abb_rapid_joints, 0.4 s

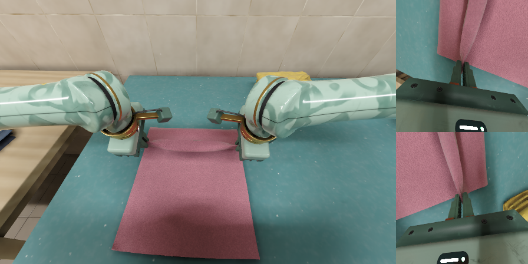R joints 114 36 -94 131 106 -107 42, 483 -114 60, 35 0 -94, 94 -5 35, 6. L joints 106 43 -85 131 107 -113 32, 494 149 62, 35 0 -94, -94 3 -35, 6. Torso joints 152. Base. Head 0 49. Camera 235 0 399, 66 0 -75, 0 -100 0
T_ROB_R: MoveAbsJ [113.6,36.5,-93.7,130.6,106.3,-106.8,41.5], vmax, fine, tool0;
T_ROB_R: g_MoveTo 5.9;
T_ROB_L: MoveAbsJ [105.5,43.4,-85.0,131.2,106.9,-113.1,31.8], vmax, fine, tool0;
T_ROB_L: g_MoveTo 5.9;
Set_torso [152.4];
Set_base [0.0,0.0,0.0];
Set_head [0.0,48.8];

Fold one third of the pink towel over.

T_ROB_R: MoveAbsJ [112.2,36.3,-94.1,129.3,107.8,-105.8,40.1], vmax, fine, tool0;
T_ROB_R: g_MoveTo 7.2;
T_ROB_L: MoveAbsJ [104.4,43.3,-85.5,129.9,108.5,-112.2,30.6], vmax, fine, tool0;
T_ROB_L: g_MoveTo 7.2;
Set_base [0.2,0.0,0.0];
Set_head [-0.1,48.8];
